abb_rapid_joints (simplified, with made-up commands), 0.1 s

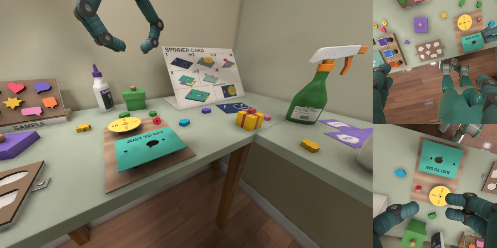R joints 124 39 -74 93 103 -93 -43, 467 22 193, -3 1 -100, -57 82 3, 35, tips 0 -30 130, 12 22 131, -12 22 131. L joints 151 85 -75 107 -49 116 -25, 369 239 423, 0 0 -100, 0 -100 0, 126, tips 0 75 145, 12 -74 147, -12 -74 147. Torso joints 377. Base. Head -13 29. Camera 183 -20 186, 86 -19 -48, -22 -98 0
T_ROB_R: MoveAbsJ [123.8,39.2,-73.7,93.4,102.9,-92.8,-42.7], v10, fine, tool0;
T_ROB_R: g_MoveTo 35.1;
T_ROB_R: Set_thumb [0.0,-30.4,130.4];
T_ROB_R: Set_index [11.5,21.8,130.9];
T_ROB_R: Set_middle [-11.5,21.8,130.9];
T_ROB_L: MoveAbsJ [151.4,84.6,-74.9,106.6,-48.8,115.6,-24.5], v10, fine, tool0;
T_ROB_L: g_MoveTo 126.1;
T_ROB_L: Set_thumb [0.0,75.1,145.4];
T_ROB_L: Set_index [11.5,-74.1,146.5];
T_ROB_L: Set_middle [-11.5,-74.1,146.5];
Set_torso [376.8];
Set_base [0.0,0.0,0.0];
Set_head [-12.6,28.7];

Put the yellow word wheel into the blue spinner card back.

T_ROB_R: MoveAbsJ [120.8,33.0,-75.2,85.5,98.7,-90.6,-51.2], v400, fine, tool0;
T_ROB_R: g_MoveTo 25.7;
T_ROB_R: Set_thumb [0.0,-24.4,129.4];
T_ROB_R: Set_index [11.5,17.7,130.9];
T_ROB_R: Set_middle [-11.5,17.7,130.9];
T_ROB_L: MoveAbsJ [151.0,84.7,-75.1,106.9,-49.0,115.2,-24.7], v20, fine, tool0;
Set_torso [378.9];
Set_base [-0.3,0.1,0.0];
